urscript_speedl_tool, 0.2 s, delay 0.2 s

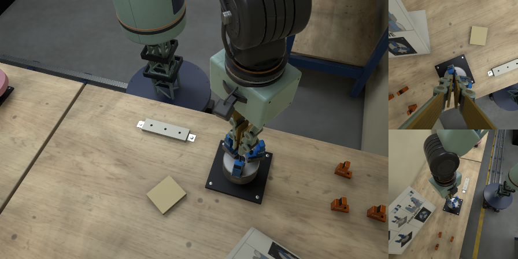R 70 585 326, 0 100 0, -65 0 76, 4. Camera 778, -5 85 53, 100 6 0

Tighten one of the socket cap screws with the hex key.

speedl(in_tool([0.000, 0.000, 0.002, 0.01, -0.04, 1.53]), a=5)
rq_move(255)
